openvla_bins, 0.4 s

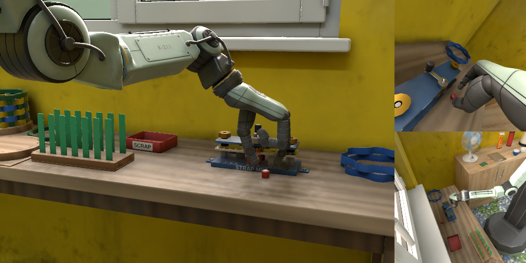R 143 54 901, 7 97 23, 99 -5 -11, 14, tips 19 33 149, 21 79 150, 8 52 90, -14 48 80. Camera 304, 0 -97 -23

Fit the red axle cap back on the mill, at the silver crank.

128 140 131 126 128 129 32 128 128 128 128 128 128 128 128 128 128 128 128
